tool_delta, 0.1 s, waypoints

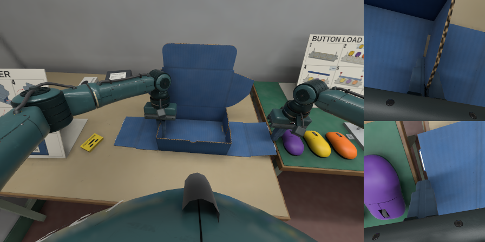R 346 486 360, -4 100 0, -100 -4 9, 0. L -78 498 389, -2 96 -27, -100 0 9, 3. Base. Head 5 48. Camera 515, 0 74 67, 100 0 0

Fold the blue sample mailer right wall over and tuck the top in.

R499520471475501499500 L497500517500503500501 B500500500 E499500
